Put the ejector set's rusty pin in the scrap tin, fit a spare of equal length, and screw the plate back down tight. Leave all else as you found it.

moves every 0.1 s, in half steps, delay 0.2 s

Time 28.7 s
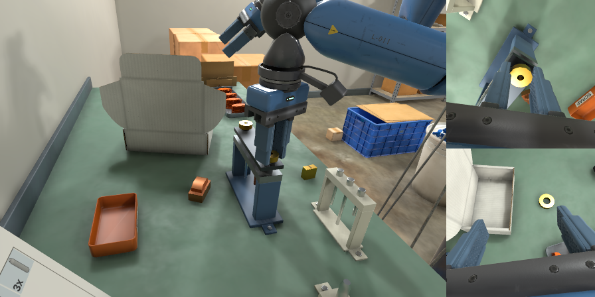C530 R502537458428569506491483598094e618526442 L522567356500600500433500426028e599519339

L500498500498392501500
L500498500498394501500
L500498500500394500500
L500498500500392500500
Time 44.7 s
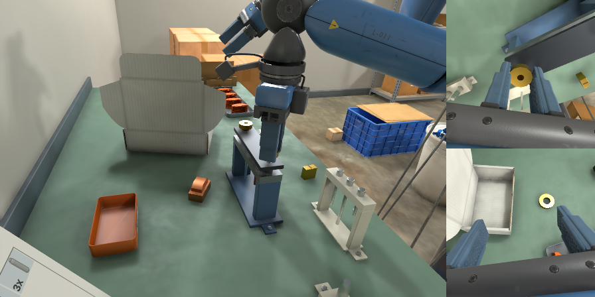C530 R502537458428569506491483598094e618526442 L522564356500600500540500592028e599519339

L510476485500530500500
L517484473500554500500
L524494460500578500500
L529502453500596500500
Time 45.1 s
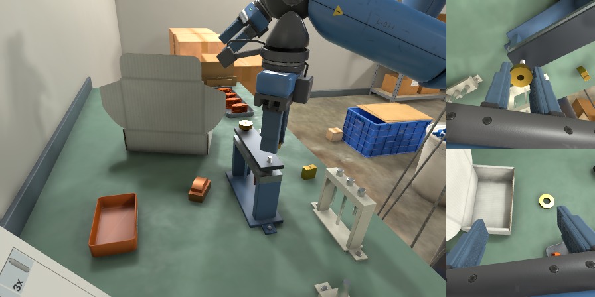C530 R502537458428569506491483598094e618526442 L524559353500600500559500581028e600520338

L528514455499604498500
L521524464500604500500
L514538476500604500500
L510550485500604500500
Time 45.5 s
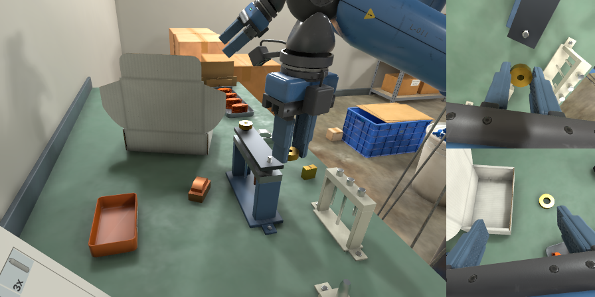C530 R502537458428569506491483598094e618526442 L529561344500600500596500527028e606522335

L506554490498604501500
L506556490500602500500
L506556490500602500500
L506558490500604500500
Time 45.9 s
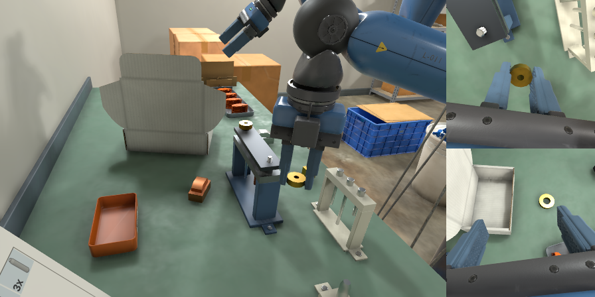C530 R502537458428569506491483598094e618526442 L530572341500600500587500451028e610524333

L507558492500606500500
L505558493500604500500
L505556493500602500500
L507556492500598500500
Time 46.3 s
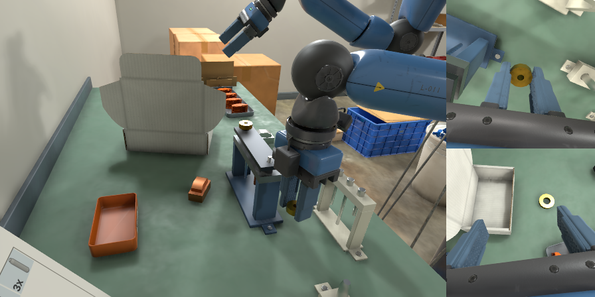C530 R502537458428569506491483598094e618526442 L532585339501600500527500404028e611524333

L505550493501580502500
L502540495501556502500
L501526497500528500500
L502514499500510500511
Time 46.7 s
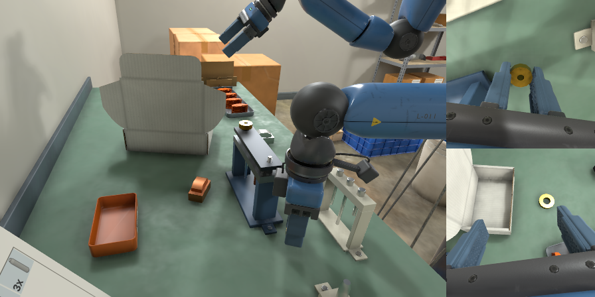C530 R502537458428569506491483598094e618526442 L533597337500600500462500407028e611524333

hold
L500500500
hold
hold
